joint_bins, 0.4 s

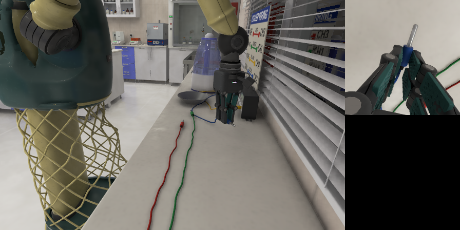R joints 141 14 -1 109 -21 -32 73, 703 -323 983, 0 -1 -100, -90 -43 0, 12. Torso joints 686. Base. Camera 591 -979 1243, -9 92 -38, 100 10 1

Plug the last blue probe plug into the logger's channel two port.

123 116 156 127 113 123 106 0 128 128 128 128
